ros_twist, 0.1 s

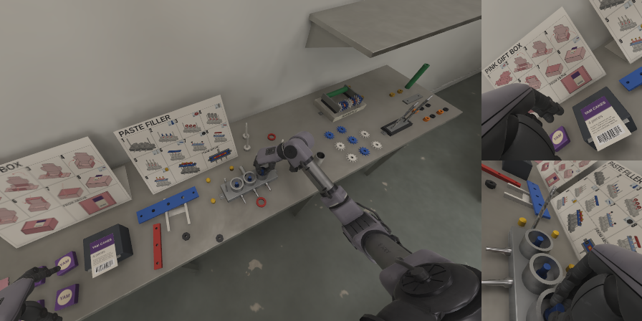R 490 -335 68, -1 7 -100, 70 71 5, 4, tips 15 36 124, 21 55 126, 5 54 125, -12 43 56, -28 40 50. L 443 359 216, 0 0 -100, -100 0 0, 96, tips 15 12 123, 26 -105 124, 5 -106 125, -16 -106 122, -40 -102 103. Base. Head -34 58. Camera 217 -38 776, 44 -30 -85, -56 -83 0

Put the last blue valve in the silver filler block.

right_twist: {linear: {x: 0.000, y: 0.000, z: 0.000}, angular: {x: 0.00, y: 0.00, z: 0.00}}
right_gripper: {position: 0.000}
right_thumb: {thumb_x: -0.009, thumb_y: -0.042, thumb_z: 0.014}
right_index: {index_x: 0.005, index_y: 0.030, index_z: 0.010}
right_middle: {middle_x: 0.000, middle_y: 0.014, middle_z: 0.004}
right_ring: {ring_x: 0.000, ring_y: 0.000, ring_z: 0.000}
right_little: {little_x: 0.000, little_y: 0.000, little_z: 0.000}
left_twist: {linear: {x: 0.000, y: 0.000, z: 0.000}, angular: {x: 0.00, y: 0.00, z: 0.00}}
left_gripper: {position: 0.096}
left_thumb: {thumb_x: 0.000, thumb_y: 0.000, thumb_z: 0.000}
left_index: {index_x: 0.000, index_y: 0.000, index_z: 0.000}
left_middle: {middle_x: 0.000, middle_y: 0.000, middle_z: 0.000}
left_ring: {ring_x: 0.000, ring_y: 0.000, ring_z: 0.000}
left_little: {little_x: 0.000, little_y: 0.000, little_z: 0.000}
cmd_vel: {linear: {x: 0.000, y: 0.000}, angular: {z: 0.00}}
head: {pan: 0.00, tilt: 0.00}
